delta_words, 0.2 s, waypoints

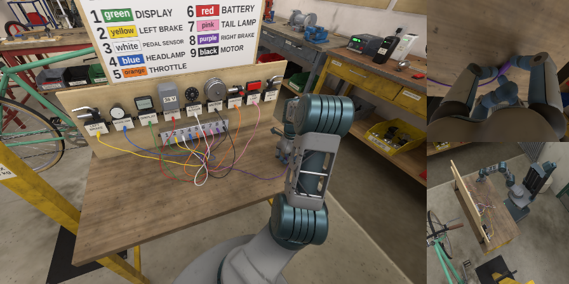R 353 649 553, 18 98 -4, 97 -18 -17, 5, tips 0 -12 157, 46 0 157, 0 12 157, 23 0 98. Base. Head -27 43. Camera 671, 0 69 73, 100 0 0

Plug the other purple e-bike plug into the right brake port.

R down 1 tipaway 0 close 5t500504499i499500500m500497499r500500500 B500500500 E501500
